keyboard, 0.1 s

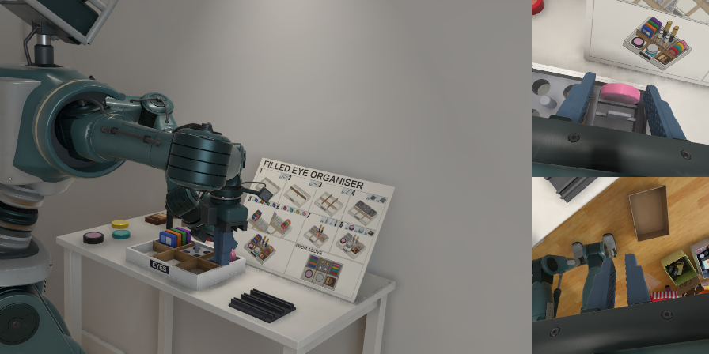R -60 445 1153, 0 100 0, 52 1 -86, 13. L -75 525 1481, 46 66 59, 78 0 -62, 56. Base. Camera 604, 2 23 97, 100 -7 0

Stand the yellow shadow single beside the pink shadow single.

L> a14 r7 w12 k3 j2 z11
